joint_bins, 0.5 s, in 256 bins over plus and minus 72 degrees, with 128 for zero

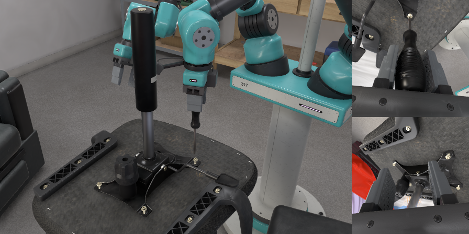R joints -4 34 106 -51 21 -35, 711 -245 975, 45 7 -89, -88 19 -43, 49. L joints -25 49 80 -20 61 154, 689 16 993, 0 -1 -100, -89 -45 0, 34. Camera 1319 519 1450, -63 -57 -53, -67 74 0

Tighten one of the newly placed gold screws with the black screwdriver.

131 127 132 102 128 152 132 128 129 128 127 128 129 1
